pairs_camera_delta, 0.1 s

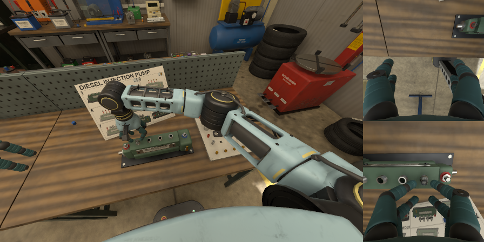R -198 63 528, 0 62 78, -98 17 -14, 25, tips 19 -21 131, 19 21 131, -19 18 130, -19 -18 131. L -444 105 283, 0 62 78, 98 -17 14, 112, tips 19 66 131, 19 -66 131, -19 -66 131, -19 66 131. Base. Head -13 52. Camera 594, 0 -62 -78

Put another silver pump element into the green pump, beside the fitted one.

R: position x=+24 y=-14 z=-13 rotation rx=+0.0 ry=+2.3 rz=+2.8 grip=+1 thumb thumb_x=+0 thumb_y=+0 thumb_z=+0 index index_x=+0 index_y=+0 index_z=+0 middle middle_x=+0 middle_y=+1 middle_z=+0 ring ring_x=+0 ring_y=-2 ring_z=+0 | L: position x=+0 y=+0 z=+0 rotation rx=+0.0 ry=-0.1 rz=+0.1 | base forward=+0 left=+0 turn_left=+0.0
